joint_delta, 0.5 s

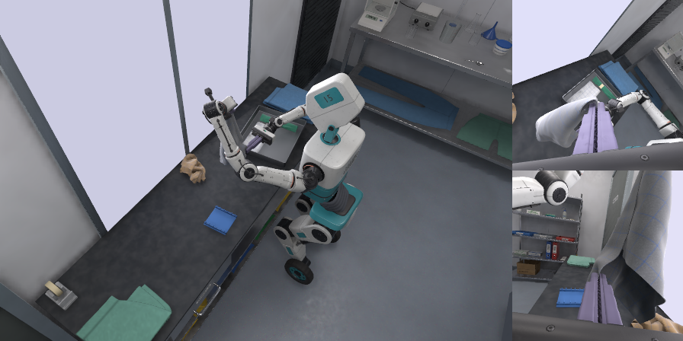R joints 69 24 -79 104 124 -13 -51, 424 193 237, 5 100 -3, 100 -5 -1, 2. L joints 119 43 -55 53 120 -111 19, 483 249 517, 21 -73 -65, -43 -67 61, 2. Torso joints 252. Base. Camera -290 1231 1639, 33 -53 -78, -81 -58 6

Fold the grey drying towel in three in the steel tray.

R739564339580501563679499 L471538522503494487389501
